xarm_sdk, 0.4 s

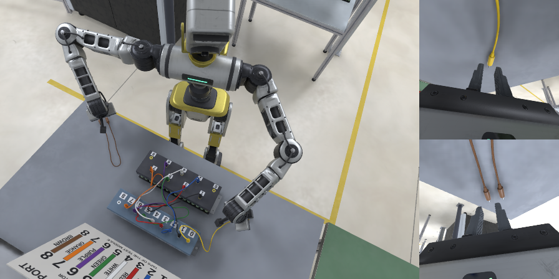R 172 -422 59, -33 -25 -91, 60 -80 0, 25. L 501 308 45, -12 41 -90, -96 -29 0, 23. Base. Camera 717 92 1102, -46 0 -89, -19 98 9
right.set_servo_cartesian([171.9, -422.5, 59.3, 179.9, 24.8, 37.2])
right.set_gripper_position(197)
left.set_servo_cartesian([501.3, 308.2, 44.9, -180.0, 25.2, -73.3])
left.set_gripper_position(181)
base.move(0.0, 0.0, 0.0)

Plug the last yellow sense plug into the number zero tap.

right.set_servo_cartesian([172.2, -422.3, 59.4, 179.9, 24.8, 37.2])
left.set_servo_cartesian([500.2, 307.7, 15.2, -180.0, 25.3, -70.9])
base.move(0.0, -0.1, 0.0)
